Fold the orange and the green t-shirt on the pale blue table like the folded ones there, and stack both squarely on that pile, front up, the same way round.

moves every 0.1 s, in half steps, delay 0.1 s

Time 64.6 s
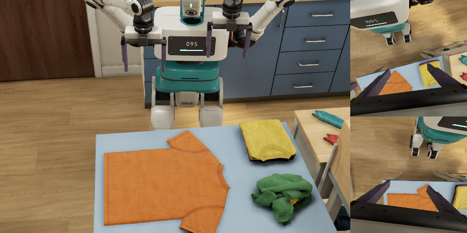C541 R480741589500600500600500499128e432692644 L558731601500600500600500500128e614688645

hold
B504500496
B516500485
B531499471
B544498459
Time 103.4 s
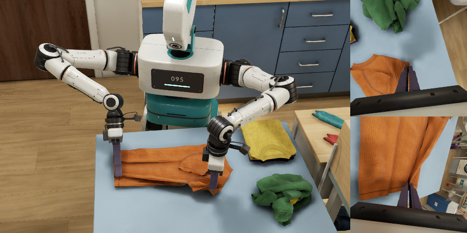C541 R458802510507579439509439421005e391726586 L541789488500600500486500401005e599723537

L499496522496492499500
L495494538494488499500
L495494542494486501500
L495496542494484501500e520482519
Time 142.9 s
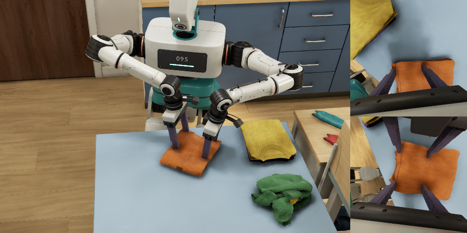C541 R516802558517598499460506409088e439718590 L543802546493599510459506409088e615735572

R505500507 L505502507
R505500507 L505502507502500500500
hold
hold
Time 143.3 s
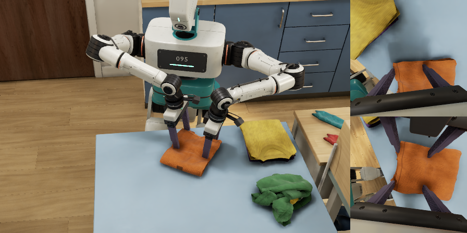C541 R517802560517599500460507409096e439718590 L544802547493599510459506409096e616735573

hold
hold
R501502504500498500500 L502502509500496498500
R502502509500494500500 L505502515500494500500
R504500511500492500500 L508500518500492500500e512494509
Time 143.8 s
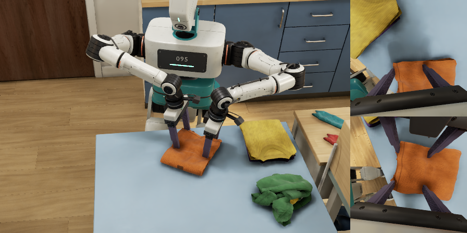C541 R517802560517599500461507408096e439717590 L544802549493599510460506408096e616735573

R504500511500490500500 L508502520502490500500e514490511
R505502513500490498500 L507502524502490500500e512498509
R505502513500488498500 L508500527502488498500e516500510
R505500515502488500500 L510502527502488498500
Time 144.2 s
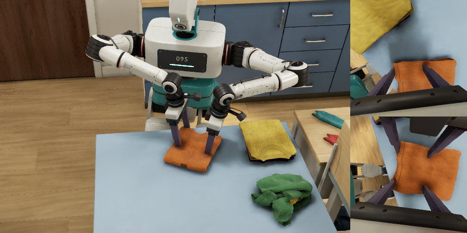C541 R518802563517598501468506406096e439718590 L546802553492599509467506406096e620734575

R505500515502488500500 L510502527502488500500
R507502516500486500500 L510502529500486500500
R507502516500486500500 L509500531500486498500
R506500518502486500500e506498499 L509500531502486498500
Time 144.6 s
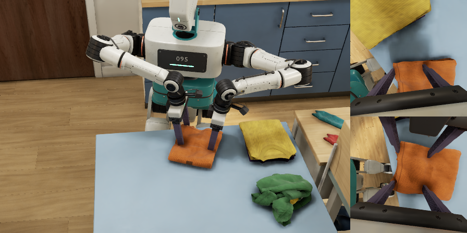C541 R519802566517599502478506403096e439718590 L548802559491599508477506403096e624734578

R507500516502486500500e506498499 L509502531502486500500
R507502516500486500500e504500499 L511502533502486500500
R507502516500484500500 L509500533502486500500
R507500516500484500500 L509502531502486498500
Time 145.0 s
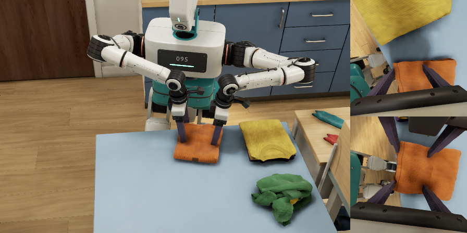C541 R520802570516599505488506401096e440718590 L550802566490599507488506401096e628734582

R509502516502486500500 L508502528502486498500
R509502514502488500500 L508502528502486500500
R507500514500488498500 L508502528502486500500
R507500514500488498500 L506500526502488500500
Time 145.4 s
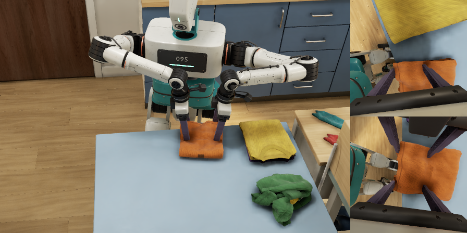C541 R522802573515599507499507400096e441718589 L551802573489599506499506400096e631734585

R506500512500488500500 L506500526502488500500e509496512
R506502510500488500500 L507502524502490498500e508492510
R506502510500490500500 L506502520502490498500
R504502509502492500500 L504502517502492500500
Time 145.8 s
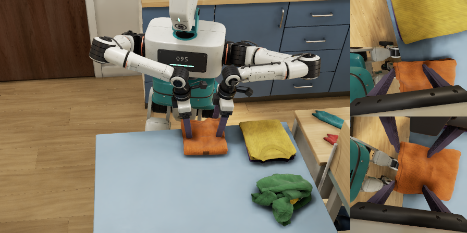C541 R523802576515599507508506401096e442719589 L553802578489599506507506400096e634733587

R504498509502492500500 L505498515500494500500
R503480505 L502482509500496500500
R502464502 L499464504
R500456500 L500456500
